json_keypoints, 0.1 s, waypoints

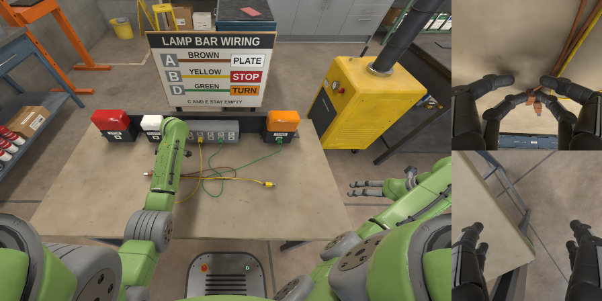R 315 -512 908, 11 2 -99, -54 -84 -8, 126, tips 18 -74 147, 18 74 147, -18 74 147, -18 -74 147. L 490 269 831, -5 39 -92, -99 -13 0, 32, tips 18 24 130, 18 -24 130, -18 -5 142, -18 23 148. Base. Head 0 54. Camera 105 -1 1502, 58 0 -81, 0 -100 0
{"right": {"points": [300.8, -515.1, 1027.3, 353.7, -450.9, 914.1, 275.3, -573.7, 902.1], "thumb": [18.4, -73.8, 146.7], "index": [18.4, 73.6, 146.7], "middle": [-18.4, 73.6, 146.7], "ring": [-18.4, -73.6, 146.7]}, "left": {"points": [496.5, 222.1, 941.6, 464.5, 265.5, 831.3, 516.3, 272.5, 831.3], "thumb": [18.4, 24.1, 130.1], "index": [18.4, -24.2, 130.3], "middle": [-18.4, -5.1, 142.0], "ring": [-18.4, 22.9, 147.6]}, "base": [0.0, 0.0, 0.000], "head": [0.000, 0.948]}

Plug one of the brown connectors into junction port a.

{"right": {"points": [300.6, -514.6, 1027.6, 353.6, -450.5, 914.4, 275.2, -573.2, 902.4]}, "left": {"points": [496.1, 221.7, 941.3, 464.3, 265.2, 831.0, 515.7, 272.1, 831.1], "thumb": [18.4, 23.8, 131.0], "index": [18.4, -24.2, 130.2], "middle": [-18.4, 10.8, 132.0], "ring": [-18.4, 7.4, 143.5]}, "base": [0.0, -0.1, -0.001], "head": [-0.014, 0.942]}
